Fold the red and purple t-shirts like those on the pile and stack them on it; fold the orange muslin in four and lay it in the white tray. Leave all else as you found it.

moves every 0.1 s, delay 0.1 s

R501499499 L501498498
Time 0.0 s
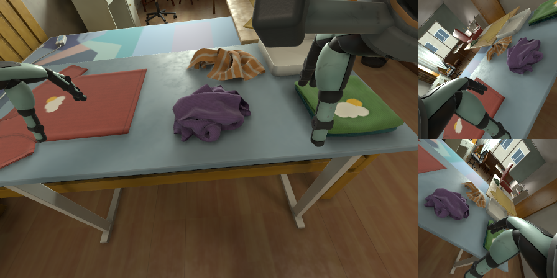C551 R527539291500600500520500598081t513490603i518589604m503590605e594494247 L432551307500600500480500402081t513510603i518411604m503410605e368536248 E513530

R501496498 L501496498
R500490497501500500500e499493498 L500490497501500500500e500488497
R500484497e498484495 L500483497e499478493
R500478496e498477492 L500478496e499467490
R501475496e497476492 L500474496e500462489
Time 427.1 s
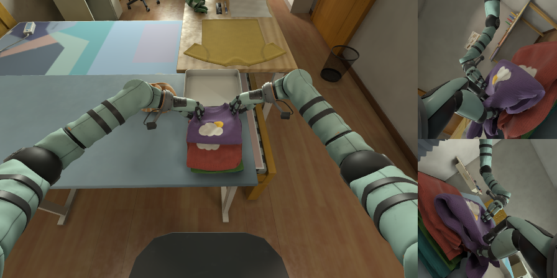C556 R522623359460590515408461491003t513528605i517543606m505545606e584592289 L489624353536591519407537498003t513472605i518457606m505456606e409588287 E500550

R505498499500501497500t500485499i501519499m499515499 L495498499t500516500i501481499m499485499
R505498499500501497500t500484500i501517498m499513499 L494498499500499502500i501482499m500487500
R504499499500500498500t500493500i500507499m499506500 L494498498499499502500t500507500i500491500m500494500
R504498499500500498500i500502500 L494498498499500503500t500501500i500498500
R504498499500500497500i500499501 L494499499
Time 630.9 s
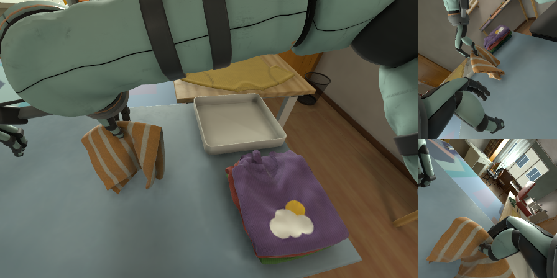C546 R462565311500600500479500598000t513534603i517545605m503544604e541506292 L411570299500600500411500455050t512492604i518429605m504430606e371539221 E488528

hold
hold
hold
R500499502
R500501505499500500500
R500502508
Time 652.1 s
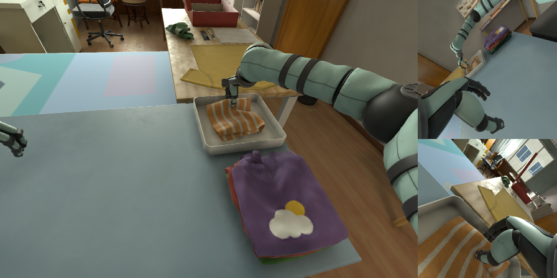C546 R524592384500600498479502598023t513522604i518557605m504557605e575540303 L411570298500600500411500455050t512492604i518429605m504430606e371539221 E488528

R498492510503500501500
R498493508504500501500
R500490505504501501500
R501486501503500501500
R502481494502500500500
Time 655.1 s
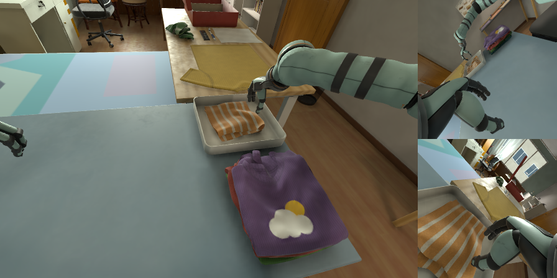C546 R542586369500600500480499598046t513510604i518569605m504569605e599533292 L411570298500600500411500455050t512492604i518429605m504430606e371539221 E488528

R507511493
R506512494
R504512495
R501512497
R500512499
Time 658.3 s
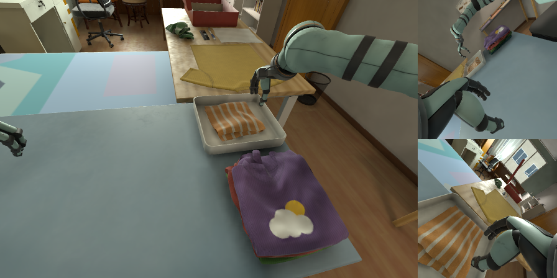C546 R540575366500600500480500598047t512510604i518569605m504569605e599527291 L411570298500600500411500455050t512492604i518429605m504430606e371538221 E488528

hold
hold
hold
R500499498500497500500t500495500i500505500m500505500
R499499498500495500500
R497499497500492500500
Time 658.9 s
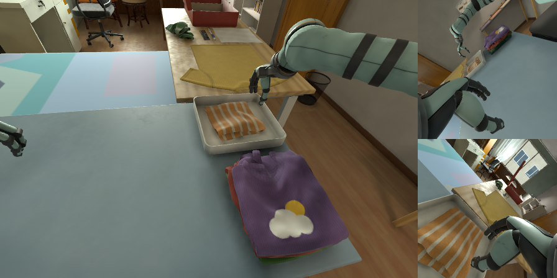C546 R540575366500600500476500597053t512507604i518572605m504572605e599528291 L411570298500600500410500455050t512492604i518429605m504430606e371538221 E488528

R496500496500489500500
R495501496500486500500
R494502496500485500500
R494502496500484500500
R494502496500484501500
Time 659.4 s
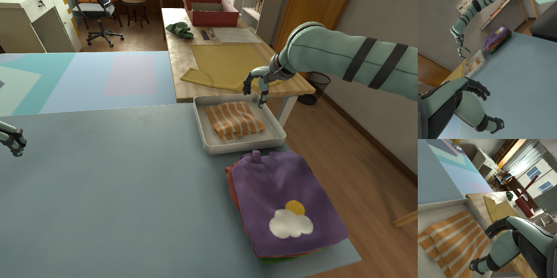C546 R536577364500600500452500588056t512505604i518574605m504574605e600530291 L411570298500600500411500455050t512492604i518429605m504430606e371538221 E488528

R494503496500484501500
R495504496500484500500
R495504496500484500500
R495504496500485500500
R495504496500485500500
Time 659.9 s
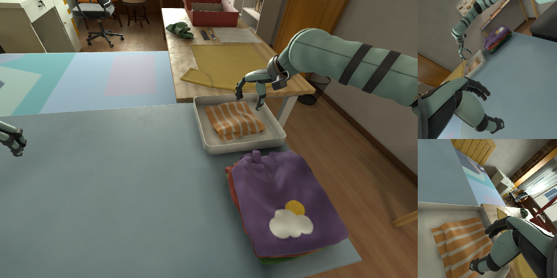C546 R533580363500600500428500569056t512505604i518574605m504574605e599535292 L411570298500600500411500455050t512492604i518429605m504430606e371538221 E488528

R494504496500484500500
R495505496500484501500
R495505496500484501500
R495505496500484500500
R495505496500484500500
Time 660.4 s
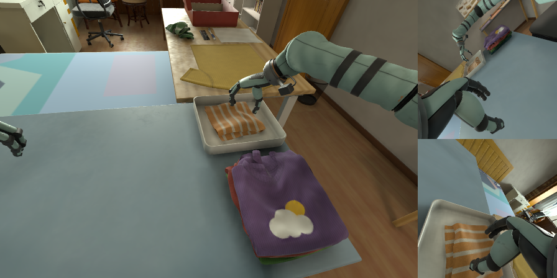C546 R530583361500600500410500544056t512505604i518574605m504574605e597540295 L411570298500600500411500455050t512492604i518429605m504430606e371538221 E488528

R495506497500484500500e488508507
R495505497500485500500
R495506496500485500500
R494507496500484500500
R494508496500484500500
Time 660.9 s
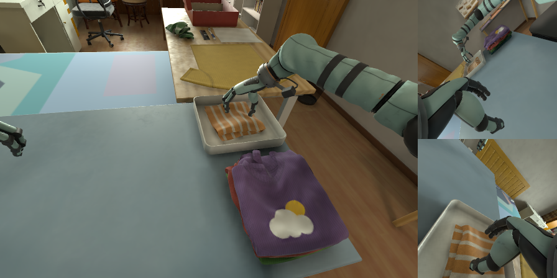C546 R527587360500600500401500515056t512505604i518574605m504574605e591545298 L411570298500600500411500455050t512492604i518429605m504430606e371538221 E488528

R495508496500484500500
R496508496501484500500
R496509497501485500500
R498510498500488500500
R499511498500492500500
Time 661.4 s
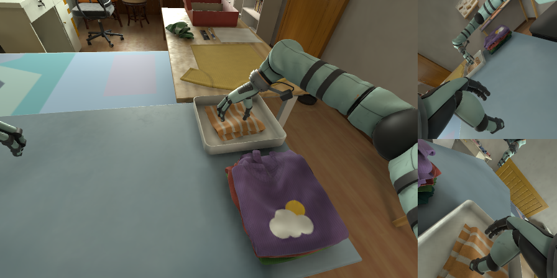C546 R524593359499600500401499487056t512505604i518574605m504574605e584550301 L411570298500600500411500455050t512492604i518429605m504430606e371538221 E488528

R500511498500496499500
R501511499
R501511499
R501511498
R501508498
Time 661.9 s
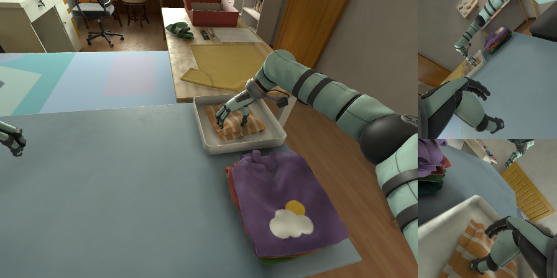C546 R525600358500600500401500483056t512505604i518574605m504574605e582553301 L411570298500600500411500455050t512492604i518429605m504430606e371538221 E488528

R500505499
hold
hold
Rt501501500
R501501499
Rm499501501
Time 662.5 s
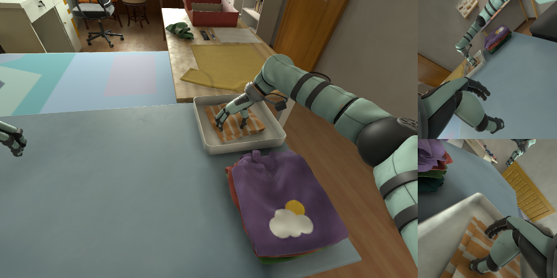C546 R524601359500600500401500483056t513505604i518574605m503573605e582554301 L411570298500600500411500455050t512492604i518429605m504430606e371539221 E488528

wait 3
R501499499
R501495499t501501501
R501490499
R500485498
R500481498t499500500
R501480498500501500500
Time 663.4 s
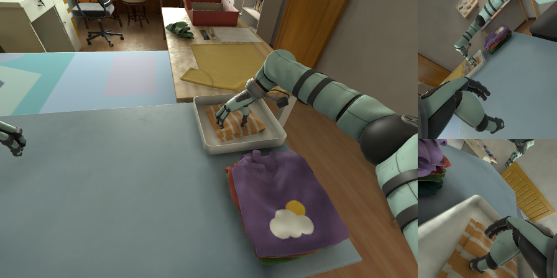C546 R524597358500600500401500483056t513506605i518574605m503574606e582551301 L411570298500600500410500455050t512492604i518429605m504430606e371538220 E488528

R502480498500502500500
R502479498500503500500
R501479498500504500500
R502479498500503501500
R502480498500503501500
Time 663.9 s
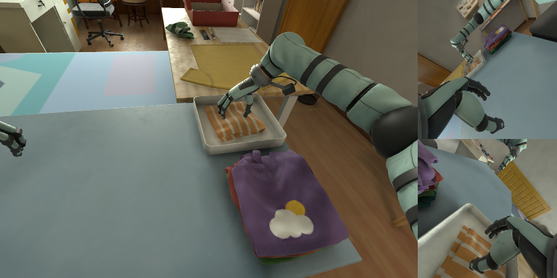C546 R525586358500600500401500488056t513505605i518574605m503574606e585546300 L411570298500600500410500455050t512492604i518429605m504430606e371538221 E488528

R502480497500503500500
R503479497500503500500
R503480497500503500500
R503482497500503500500
R503484497500503500500
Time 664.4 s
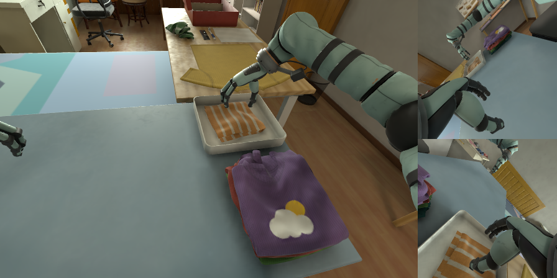C546 R526576357500600500400500494056t512505605i518574605m503574606e587541299 L411570298500600500410500455050t512492604i518429605m504430606e371538221 E488528

R502488497
R502491498500501500500
hold
hold
hold
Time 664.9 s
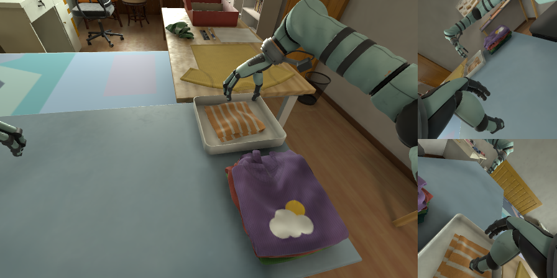C546 R527571357500600500400500497056t512505605i518574605m503574606e588540299 L411570298500600500410500455050t512492604i518429605m504430606e371538221 E488528

R502496497500501500500t500493499i500506500m501506499 L500498498t500505500i500495500m500495499
R504493496t500488499i500512500m501511499 L500496498t500511500i500490500m500489499
R507490494500501500500t500485499i500512500m500515500 L499495497t500514500i500485500m500484500
R509487492500502500500 L498494497500499500500t500515499m500485500
R511484491500503500500i500505499 L498493496
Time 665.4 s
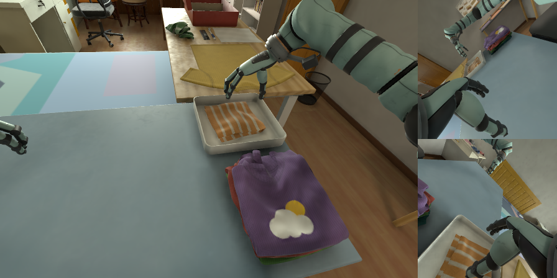C546 R529568355500600500400500499081t512491604i518587605m503588606e591538297 L410569298500600500411500455079t512506604i518414605m504415605e371538220 E488528

R512483491500503500500 L497492496500499500500i500497499
R513483490500503500500 L497492496
R513482490499503500500 L497493496500499500500
R513482490499503500500 L497493496i500499500
R513482490500503500500 L497493496500499500500i500499500
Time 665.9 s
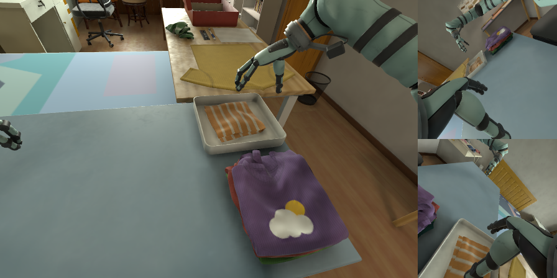C546 R536559350500600500400500505081t512490603i518589604m503590606e598534293 L408565296500600500412500453081t513510603i518411604m504411605e371536218 E488528

R513482490500503501500 L497492496
R513482490500503501500 L497492496500499501500
R513483490500503500500 L497493496500498501500
R512483490500503500500 L497493496
R511484491500503500500 L497493496
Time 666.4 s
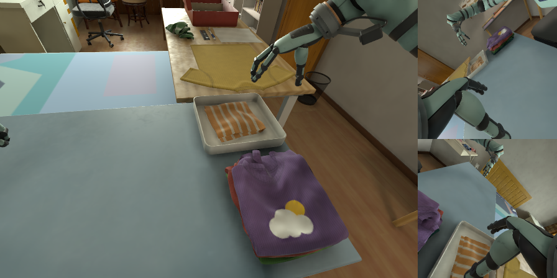C546 R543550345500600501401499511081t512490603i518589604m503590606e604530287 L406562294500600500413499451081t513511603i518411604m504411605e371534216 E488528

R510486493499503500500 L498494496
R507489494 L499495497500499500500
R505492496500501500500 L499496498
R503495497
hold
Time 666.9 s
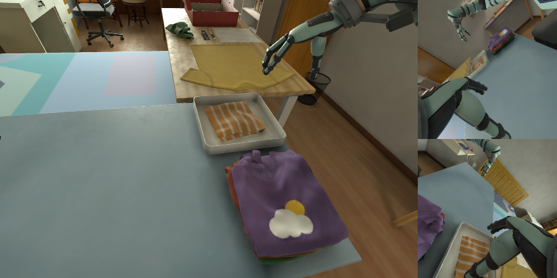C546 R546545343500600500401500514081t512490603i518589604m503590606e606528285 L406560294500600500413499450081t513511603i518411604m504411605e371533215 E488528

hold
hold
hold
hold
hold
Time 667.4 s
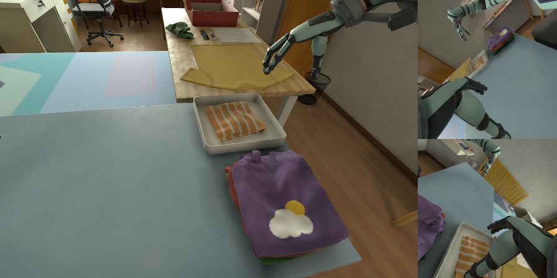C546 R546545343500600500401500514081t512490603i518589604m503590606e606528285 L406560294500600499413499450081t513511603i518411604m504411605e371533215 E488528

hold
hold
hold
hold
hold
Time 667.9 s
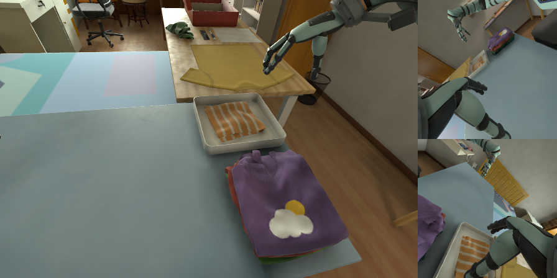C546 R546545343500600500401500514081t512490603i518589604m503590606e606528285 L406560294500600500413499450081t513511603i518411604m504411605e371533215 E488528

done
